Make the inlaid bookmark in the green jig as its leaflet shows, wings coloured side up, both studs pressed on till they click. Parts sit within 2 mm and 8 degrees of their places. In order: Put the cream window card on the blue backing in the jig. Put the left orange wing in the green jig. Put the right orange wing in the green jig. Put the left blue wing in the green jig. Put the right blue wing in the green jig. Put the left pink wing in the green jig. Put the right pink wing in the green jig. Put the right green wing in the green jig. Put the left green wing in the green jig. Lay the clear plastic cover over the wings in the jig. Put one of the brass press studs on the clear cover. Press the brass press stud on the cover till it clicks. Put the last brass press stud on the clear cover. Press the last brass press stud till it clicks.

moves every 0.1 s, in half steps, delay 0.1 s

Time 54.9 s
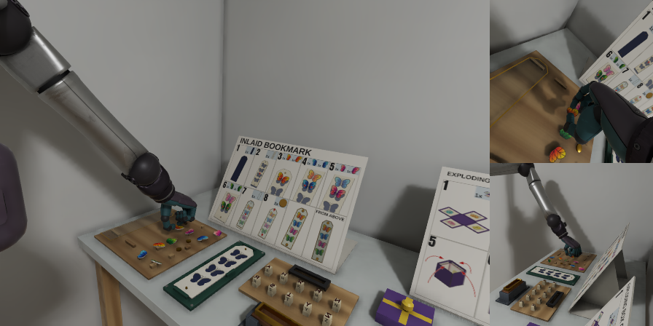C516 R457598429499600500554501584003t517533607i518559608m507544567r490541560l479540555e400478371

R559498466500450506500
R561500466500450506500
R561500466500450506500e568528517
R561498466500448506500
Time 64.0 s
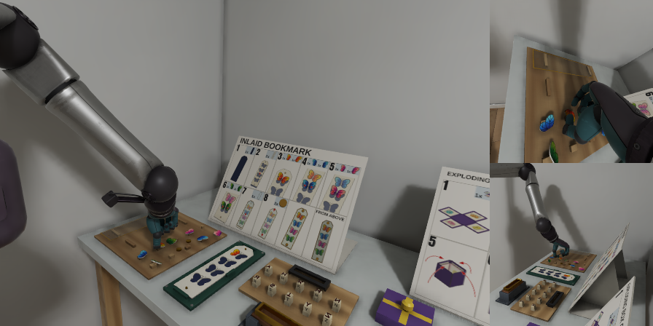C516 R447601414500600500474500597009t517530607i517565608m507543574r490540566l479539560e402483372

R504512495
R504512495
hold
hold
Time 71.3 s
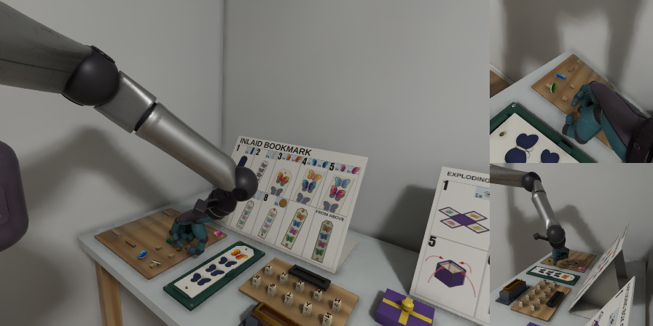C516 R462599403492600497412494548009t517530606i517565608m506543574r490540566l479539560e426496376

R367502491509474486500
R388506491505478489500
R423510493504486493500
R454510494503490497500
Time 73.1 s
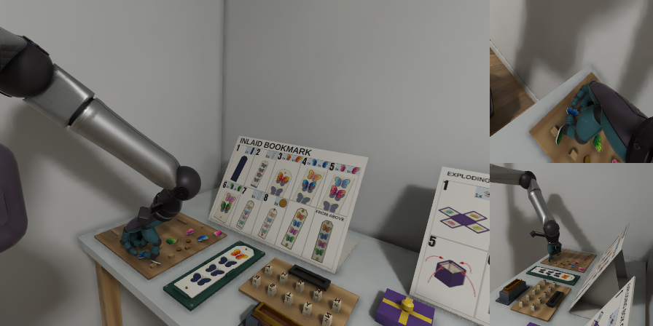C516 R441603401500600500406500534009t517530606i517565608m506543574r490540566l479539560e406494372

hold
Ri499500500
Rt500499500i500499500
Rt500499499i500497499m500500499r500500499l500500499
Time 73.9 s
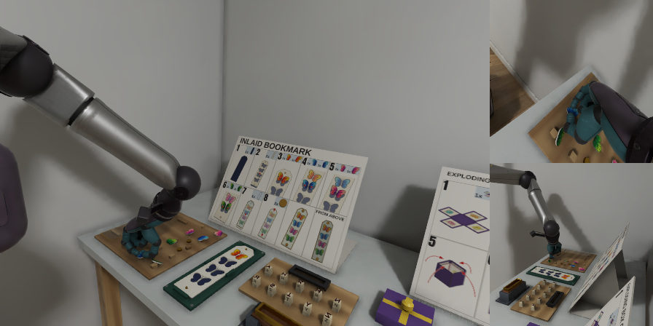C516 R441603401500600500406500534003t517533606i518559608m506543571r490540564l479539557e406494372

R501468498t500503499i500497499m500500497l500500498
R501474498t500502499r500501498l500501499
Ri500498499
hold
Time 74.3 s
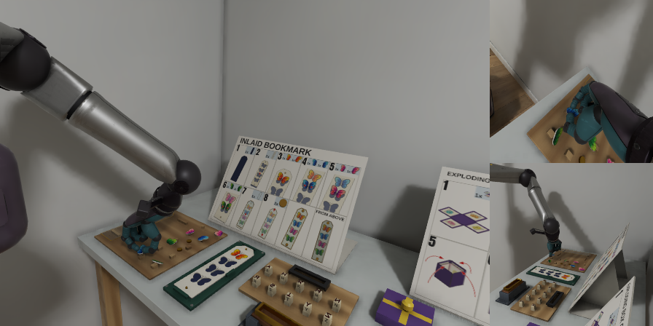C516 R441599401500600500406500534003t518533607i518558608m506543568r490540560l479540555e405491372

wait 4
R503498497
hold
hold
R516498496498502501500
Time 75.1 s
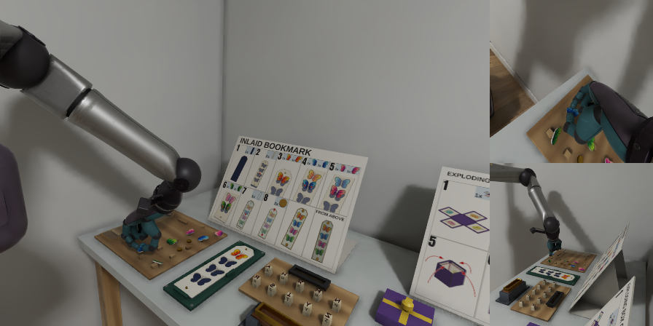C516 R441598401500600500406500534003t518533607i518559608m506543568r491541560l479540555e405491372

R535498496495504503500
R566500495491508503500
R596500494486512506500e581524514
R621500495481514507500e607534514
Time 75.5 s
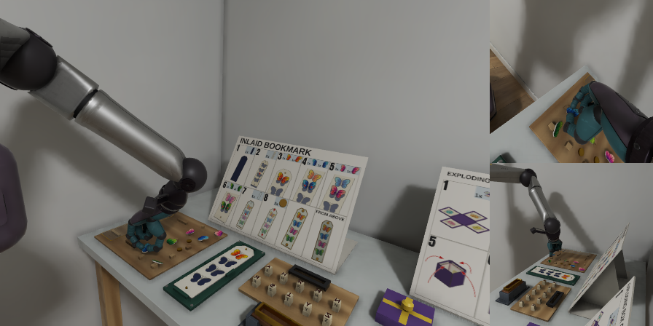C516 R445598401499600497407500536003t518533607i518559608m506543568r491541560l479540555e409492373

R636500494477516508500e625538509
R643500492477518508500e637538502
R645500490477518508500e642538493
R641502491477518508500
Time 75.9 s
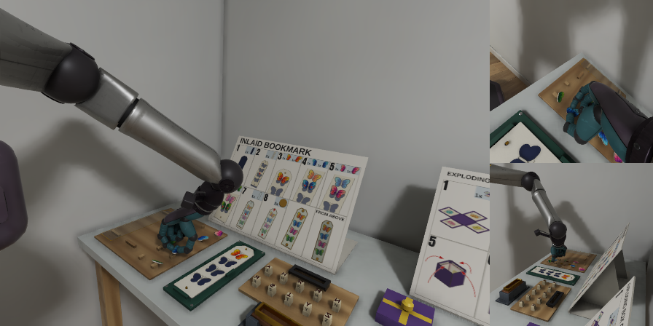C516 R468598400494599485410501544003t518533607i518559608m506543568r491541560l479540555e432498375

R630504492479516506500
R602510494484512505500
R571518493489508503500
R539520495
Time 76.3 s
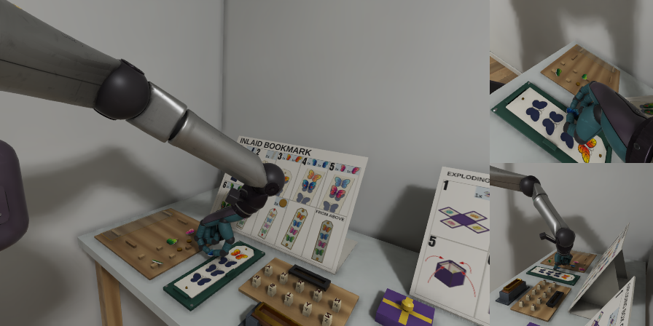C516 R487599399488596474414503551003t518533607i518559608m506543568r491541560l479540555e452504371

R518518497
R504510499500502500500
R501506498
hold
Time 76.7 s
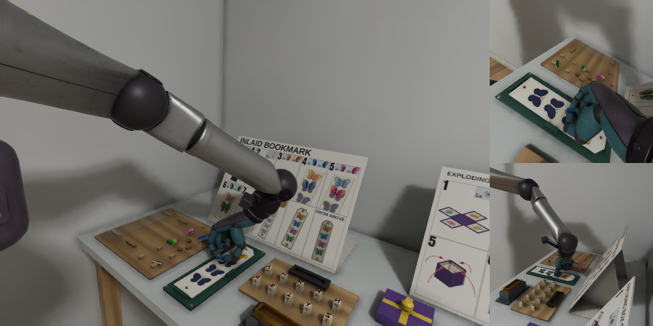C516 R491602398488595473415504552003t518533607i518559608m506543568r491541560l479540555e455506370

hold
hold
R501502498
R501504496
R501504498498500499500
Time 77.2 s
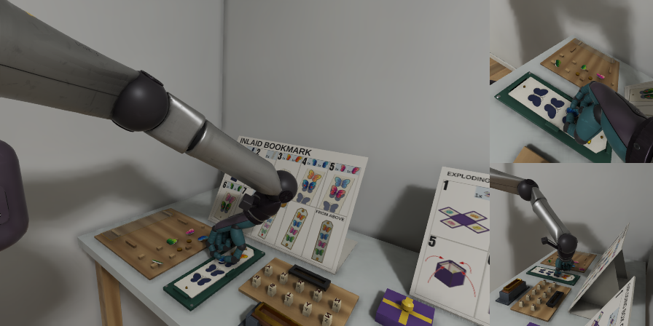C516 R491603398488595473415504553003t518533607i518559608m506543568r491541560l479540555e455506370

R500502500i500499500
R499502502t500501500
Rt500499500i500501500
Rt500496501i500504500
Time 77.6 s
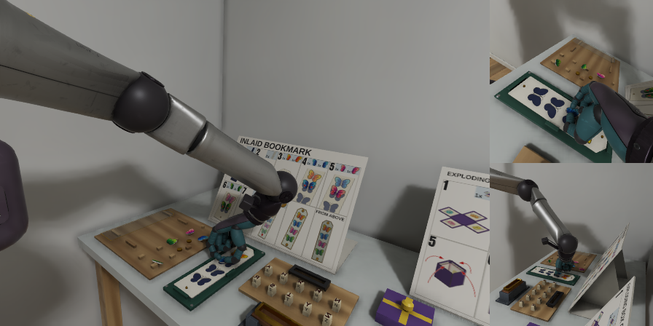C516 R491603398488595472415504553003t518533607i518559608m506543568r491541560l479540555e456507369

Rt500496500
Rt500498500
Ri499503500
hold
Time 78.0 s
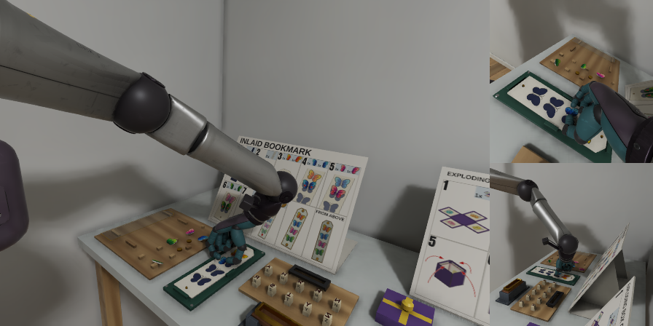C516 R491603398488595472415505553008t518530607i518562607m506543568r491541560l479540555e456507369

Ri499503501
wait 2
R499494498
R498488499
R491480508505500497500
R483474522509504497500m500500501r500500501l500500501
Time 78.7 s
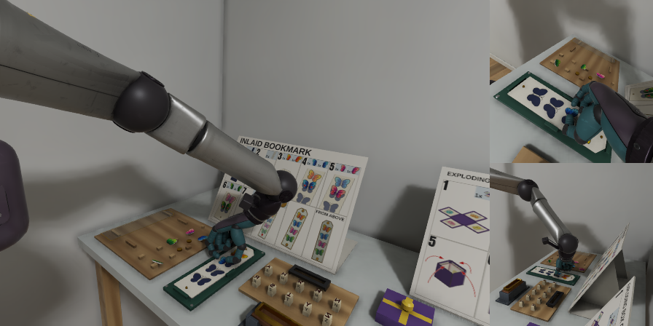C516 R491602399488595472415505553009t518530607i518564608m506543568r491541560l479540555e455507369

R466476544517508493500m500500504r500500502l500500502
R450482566522510488500m500500505r500501503
R437488583528514484500m500500504r499500503l500500502
R430494592532514483500l500500502
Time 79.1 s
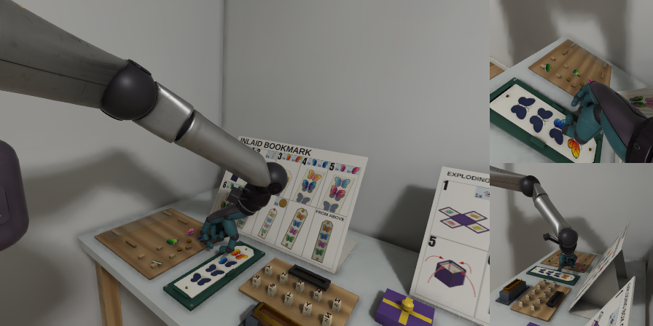C516 R486599406491598481418503556009t518530607i517565608m506543572r491541563l479540557e449502372

R434500584530514484500m500500502r500500502
R445504571527512487500r500500502
R464508548l500499501e461500503
R479508527512506495500
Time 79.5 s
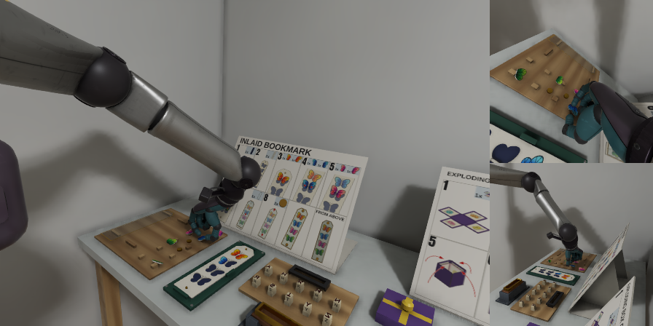C516 R476600420498600497422501563009t518530607i517565608m506543574r490541565l478540558e438497375

hold
Rl501500501
hold
R501500498
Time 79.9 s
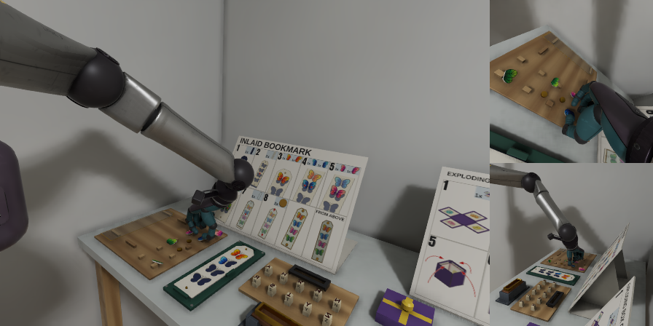C516 R474601423500600501423500564009t518530607i517565608m506543574r490541566l479539560e434498375

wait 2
R503504497498498499500
R506510495
R506512495
R503512497
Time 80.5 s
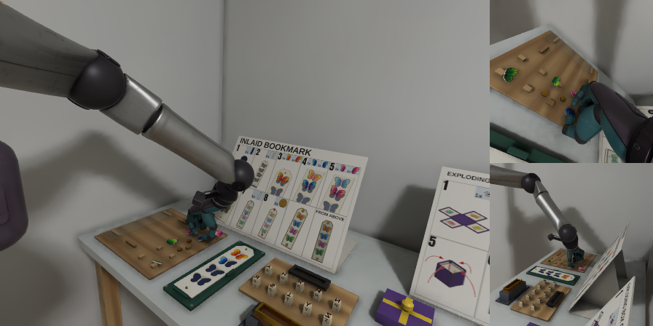C516 R475602423500600500423500563009t518530607i517565608m506543574r490541566l479539560e435498375

hold
hold
hold
Rt500505500i501495500
hold
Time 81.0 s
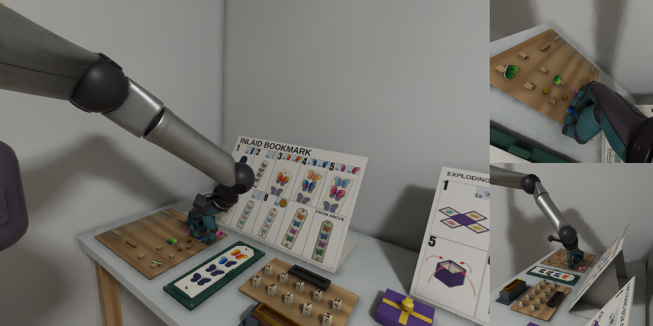C516 R475603423500600500423500563009t518530607i517565608m506543574r490541566l479539560e436500375

Ri501494500
Ri500495500
Rt500498499i500499499
Rt500500498i500497498m500501498r500500498l500500498
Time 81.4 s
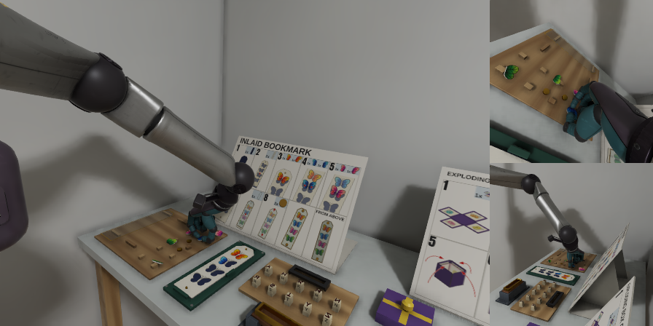C516 R475603423500600500423500563002t518534607i518559609m506543574r490541566l479539560e436500375

Rm500500497r500500497
R501492498t500502499i500497499m500500497l500500497
R501486498m500500497r500500497
R501474498t500503499i501496499m500500497r500500497l501500498
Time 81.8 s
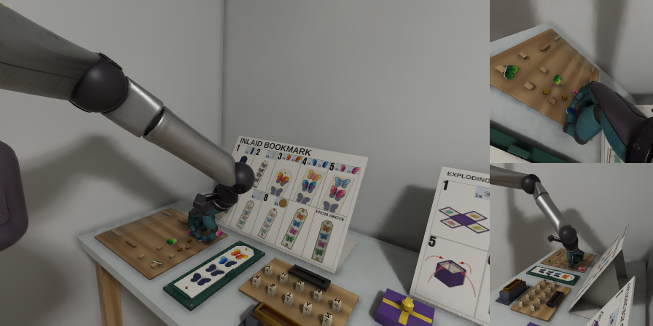C516 R475603423500600500423500563003t518533606i518558608m506543571r490541563l479539557e435499375

R501468498t500502499m500500497l501501498
R501474496i501497498r500501498l500501498
Ri500497498
hold
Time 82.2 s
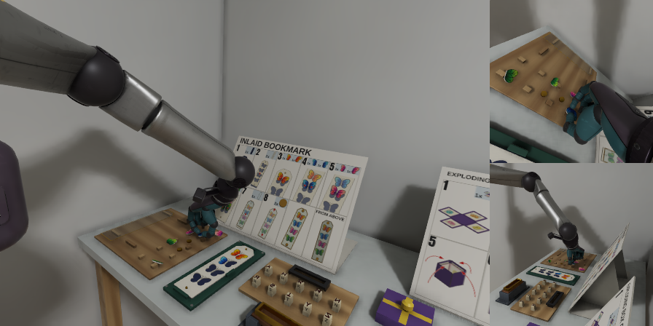C516 R475599423500600500423500563003t518533606i519558608m506543568r490541560l479540555e434496375

hold
R501498498
hold
R501498496499498502500
R511498485499496504500
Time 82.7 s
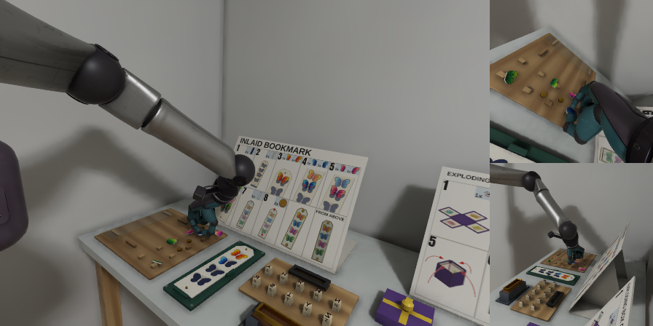C516 R475598423500600500423500563002t518533606i518558608m506543568r490541560l478541554e434496375

R525498468496492505500
R547500437491486508500
R565500411488480513500
R582502391485476516500
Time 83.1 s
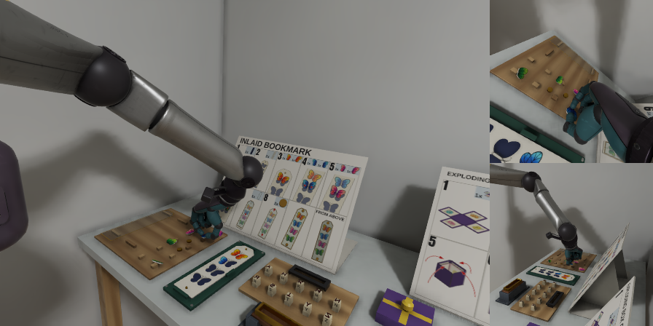C516 R480598415497600496419500558002t518533606i518558608m506543568r490541560l478541554e440498375

R587502387485476516500
R574510401487478515500
R554516425490484512500
R531522453
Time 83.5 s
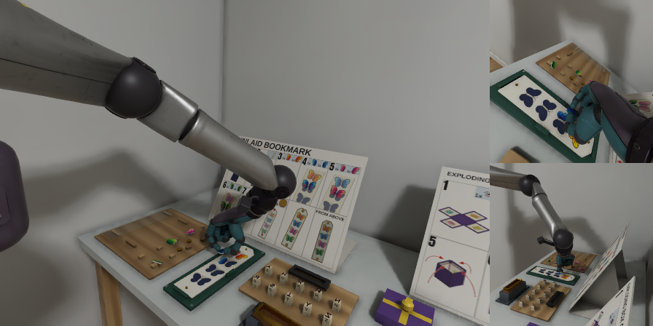C516 R492600399489599488412496548002t518533606i518558608m506543568r490541560l478541554e454503371

R515520477
hold
hold
hold
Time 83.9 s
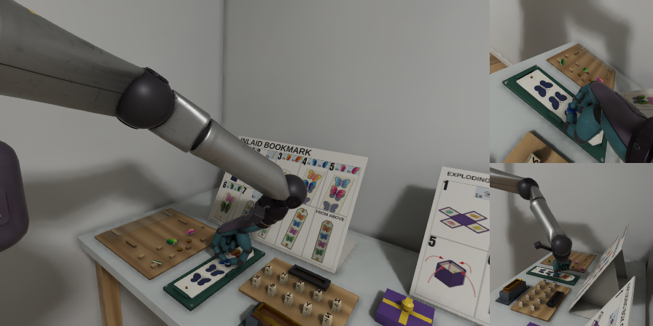C516 R494602396488598486412496547002t518533606i518558608m506543568r490541560l478540554e457505369

hold
R499502496
R501506496498498499500
R503506497
R504504499t499501499i500498499
R504500499500500500500t500501500i500499500
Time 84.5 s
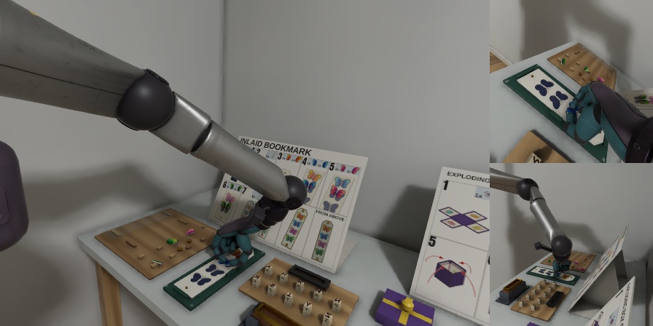C516 R494603396488598485411496546002t518533606i518558608m506543568r490541560l478541554e458506369

Rt500499500i500501500
Rt500496501i499503500
Rt500495500i499505499
Ri500504500
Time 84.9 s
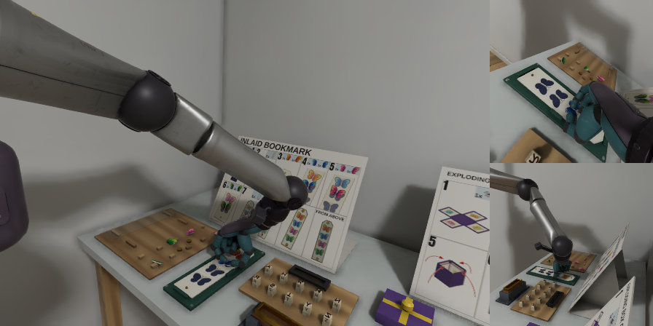C516 R495603396488598486411496546005t518531606i518560608m506543568r490541560l478541554e458506369

Ri500502500
Rt500498500
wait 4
R498500499
Rt500500501
hold
hold
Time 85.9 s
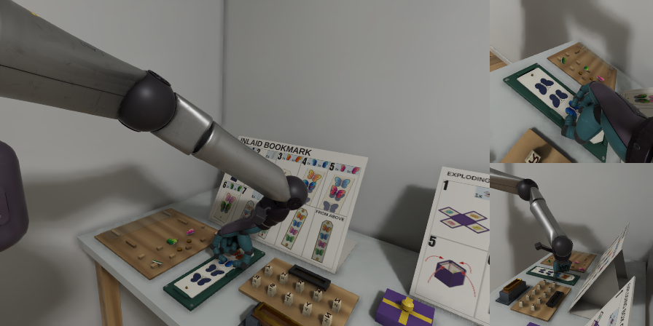C516 R495603396488598485411496546010t518528607i518563608m506543568r490541560l478540554e458506369

R499500498
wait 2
R499494498
R496488501
R488480511502504499500
R475474526503508497500t500502500i500501500m500500503r500500502l500500502
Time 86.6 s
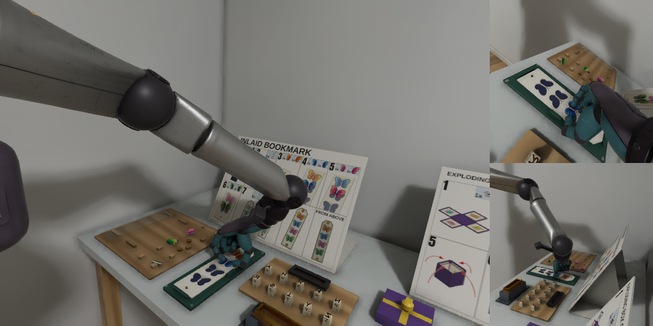C516 R494602397488598486411496546010t518528607i518563608m506543568r490541560l478541554e457505369

R453476550506514494500m500500505l501498503e445476523
R432482573509520492500m500500505
R416490591510524488500t499501499r500500502l501499503
R407494599512528489500m500500502r500500502l500500502
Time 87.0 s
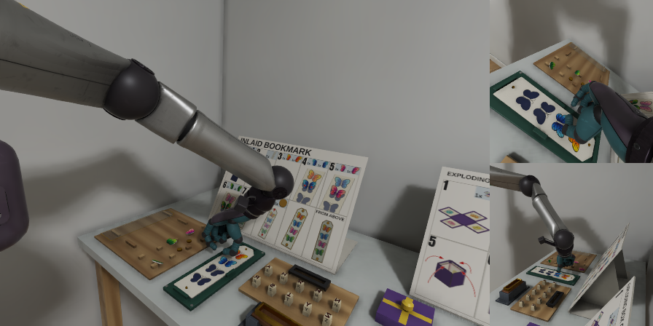C516 R487599405491599490415497553009t518529607i518564608m506543573r490541562l479539557e451502372

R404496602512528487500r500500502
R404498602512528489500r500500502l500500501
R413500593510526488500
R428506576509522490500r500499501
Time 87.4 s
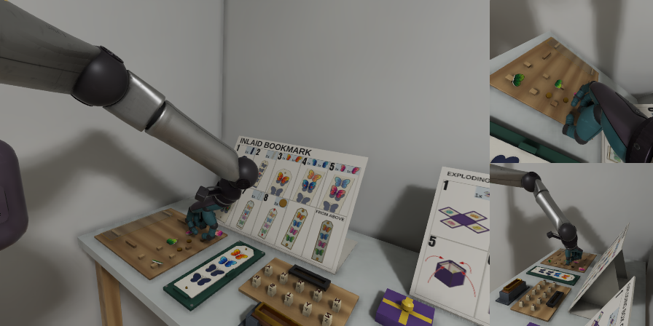C516 R471599423497600497425500566008t517530606i518564608m506543574r490541565l479539559e433496376

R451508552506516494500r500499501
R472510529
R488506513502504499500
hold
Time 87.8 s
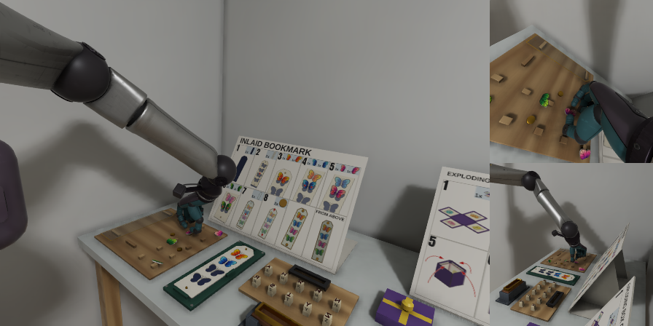C516 R465600430499600499430500571008t517530606i518564608m506543574r490540566l479539559e428496376

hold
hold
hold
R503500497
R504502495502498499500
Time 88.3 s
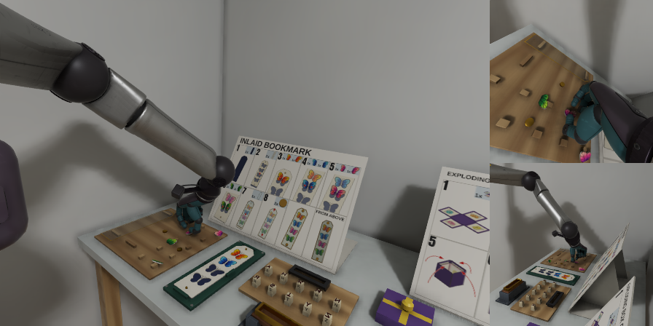C516 R464601431500600500430500572008t517530606i518564608m506543574r490540566l479539559e428496376

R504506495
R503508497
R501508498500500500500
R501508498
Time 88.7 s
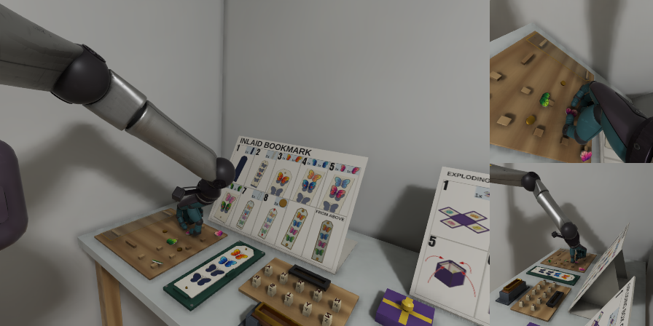C516 R465602431500600501430500571008t517530606i518564608m506543574r490540566l479539559e428496376

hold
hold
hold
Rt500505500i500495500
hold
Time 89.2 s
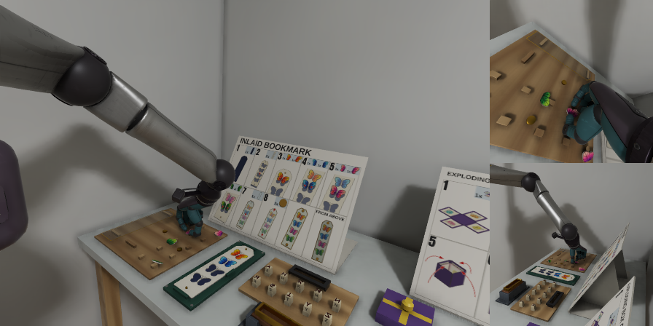C516 R465603431500600501430500571008t517530606i518564608m506543574r490540566l479539559e429497375

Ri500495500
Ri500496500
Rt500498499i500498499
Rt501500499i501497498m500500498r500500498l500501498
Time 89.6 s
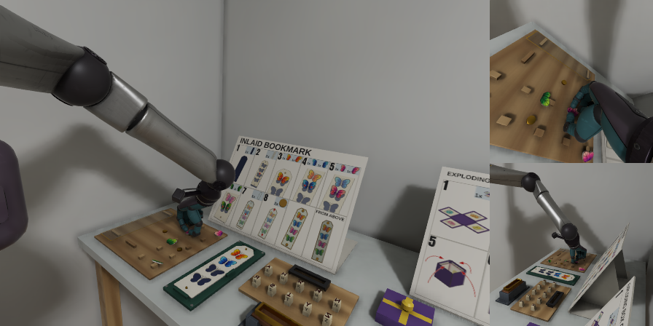C516 R465603431500600501430500571002t517534607i518560609m506543574r490540566l479539559e429497375

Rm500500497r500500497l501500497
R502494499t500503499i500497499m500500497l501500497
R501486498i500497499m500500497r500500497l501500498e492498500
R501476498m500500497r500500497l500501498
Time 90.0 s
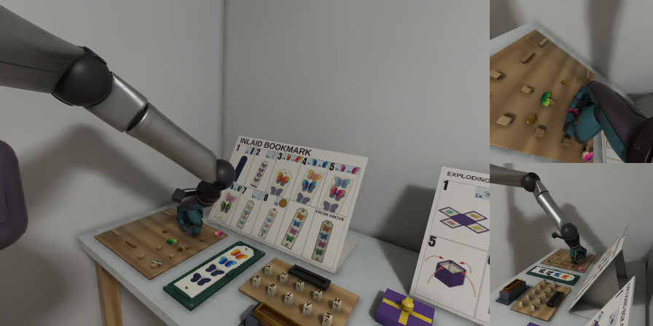C516 R465603431500600501430500571003t518533606i518558608m507543571r490540563l479539557e428497375

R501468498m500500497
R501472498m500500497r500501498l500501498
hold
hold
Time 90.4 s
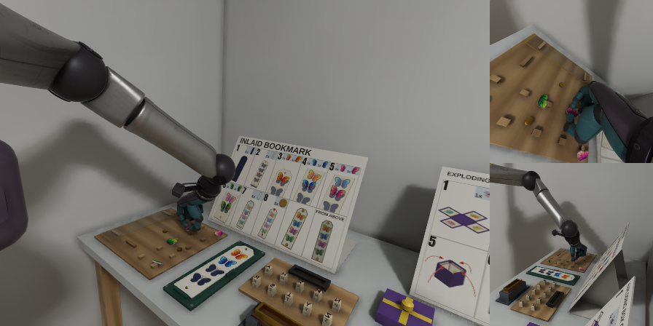C516 R465599431500600501430500571002t517533606i518558608m507543567r490541560l479540554e427495376

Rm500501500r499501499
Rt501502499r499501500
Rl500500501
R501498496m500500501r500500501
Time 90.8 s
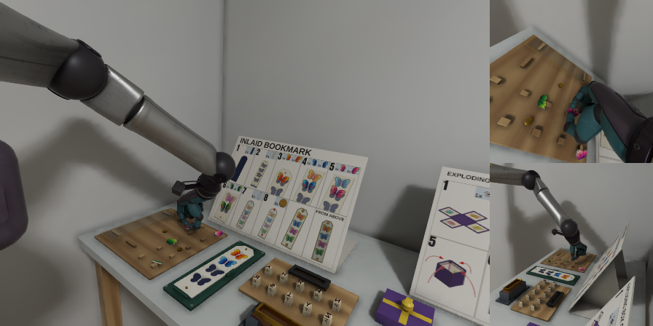C516 R465598431500600501430500571003t517533606i518558608m507544567r490541559l479540554e427495376

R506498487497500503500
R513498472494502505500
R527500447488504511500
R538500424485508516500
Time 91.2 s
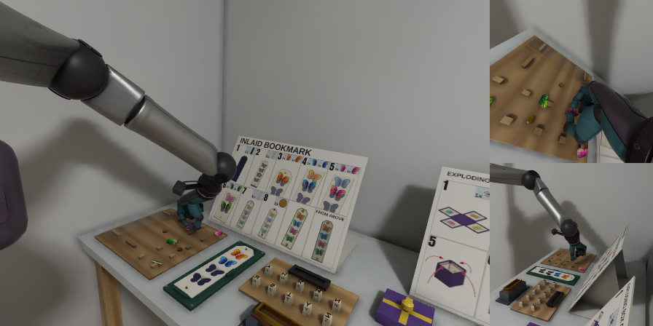C516 R466598428499600499430500571003t518533606i518558608m507544567r490541560l478540555e428494376

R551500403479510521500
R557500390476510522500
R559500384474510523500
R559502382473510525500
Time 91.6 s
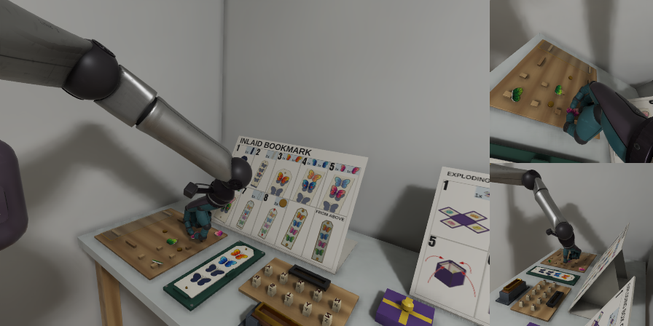C516 R472598416490599490433501574003t518533606i518558608m507544567r490541560l478540555e434495376

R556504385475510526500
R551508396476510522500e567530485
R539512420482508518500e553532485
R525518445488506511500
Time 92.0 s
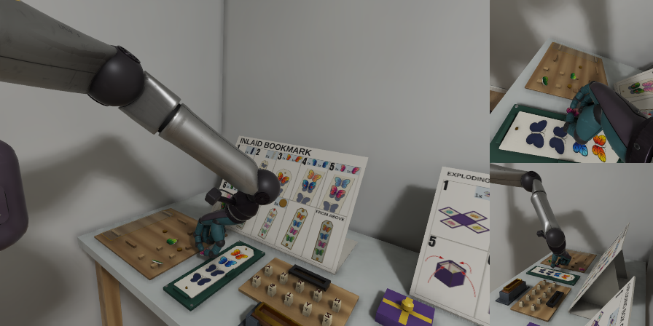C516 R481599396474594477438502578003t518533606i518558608m507544567r490541560l478540555e447499374

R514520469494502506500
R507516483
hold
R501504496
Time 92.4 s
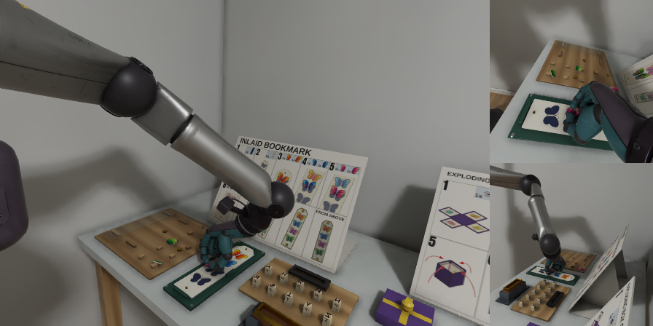C516 R483602390470592474439503579003t518533606i518558608m507544567r490541560l478540555e450502372

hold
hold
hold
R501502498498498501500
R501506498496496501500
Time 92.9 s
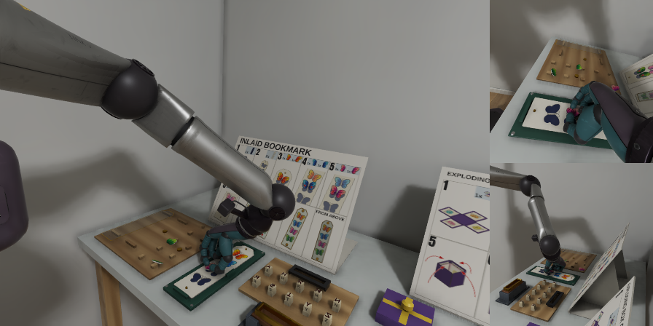C516 R483602390470592473439503579003t518533606i518558608m507544567r490541560l478540555e450502372

R502506499
R501504502t500501499i501498499
R501504502498500499500t500501500i500499500
Rt500499500i500501500
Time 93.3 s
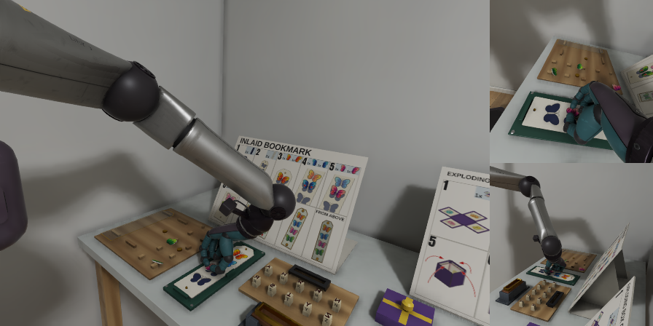C516 R484603390470591471437504578003t518533607i519558608m507544567r490541560l478540555e451503372

Rt500496501i499504500
Rt500496500i499506500
R501502498t500498499
Rt500500499
